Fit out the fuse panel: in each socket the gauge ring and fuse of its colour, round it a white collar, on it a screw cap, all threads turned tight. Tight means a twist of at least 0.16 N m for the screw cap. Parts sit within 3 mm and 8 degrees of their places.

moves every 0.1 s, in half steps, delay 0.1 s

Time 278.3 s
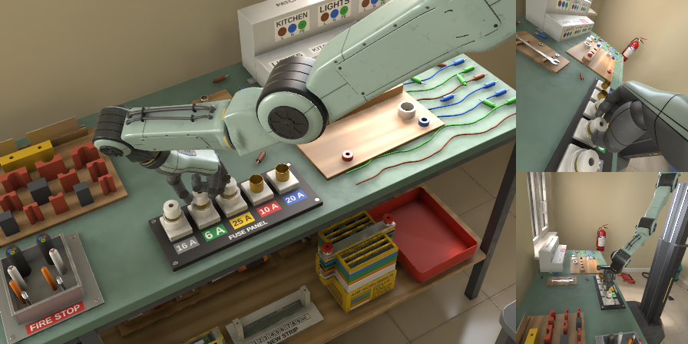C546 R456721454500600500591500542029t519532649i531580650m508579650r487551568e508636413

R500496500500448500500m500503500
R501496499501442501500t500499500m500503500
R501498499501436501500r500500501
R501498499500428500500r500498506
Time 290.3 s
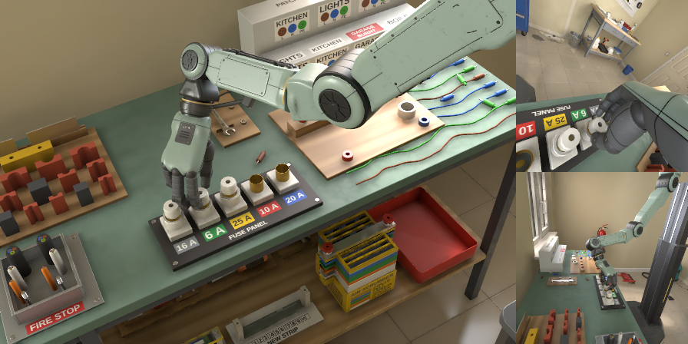C546 R456721455499600499470499405034t520529648i531583650m508583650r487548579e523639434

R501500499
hold
R500500500500500500500
hold
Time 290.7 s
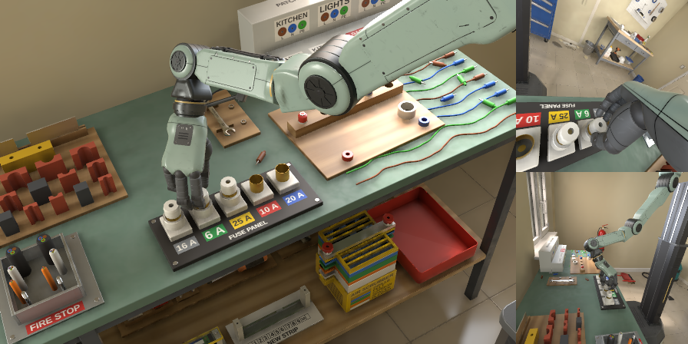C546 R456721455500600500477500403034t520529648i531583650m508583650r487548579e522638435

Ri500498500m500498500
Rt500504501i500495500m500494500
Ri500495500
Rt500504500i500495500m500494500
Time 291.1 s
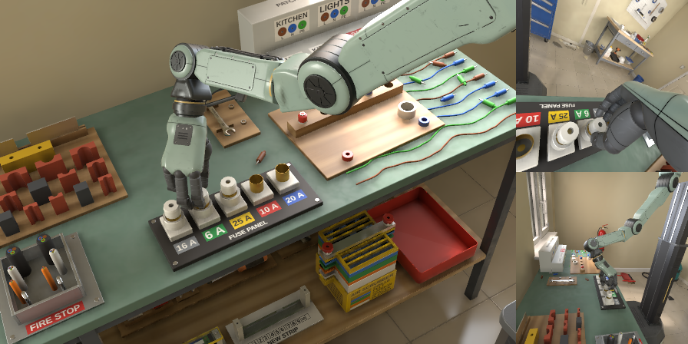C546 R456721455500600500477500403029t520531649i531580650m508579650r487548579e522638435

R501500501500504500500t500500499i500499500m500494500
R501500501500520500500t501512497i499495499m500495498r500501499
R501502501500540500500t502524493i498489496m499490495r500500497
R501500501500558500500t503532490i498485495m499486493r500500496
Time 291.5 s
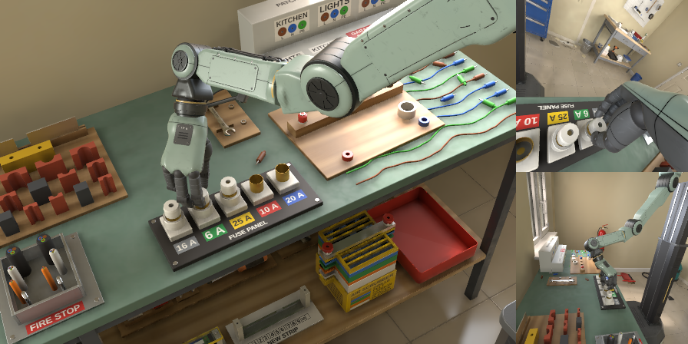C546 R456721455500600500467500406026t519533648i531578650m508577650r487549579e527642432

R501500501500570500500
R501500499500574500500r500500497
R501500499500576500500i497485496m499485494r500500497
R501502499501578501500r500500497
